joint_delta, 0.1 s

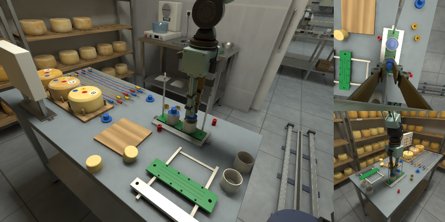R joints -15 39 107 0 34 14, 749 187 128, 0 0 -100, 0 -100 0, 25. Torso joints 164. Base. Camera 529 717 496, 45 -70 -56, -82 -57 6

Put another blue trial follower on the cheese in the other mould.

R500505502500494500496 B500500500
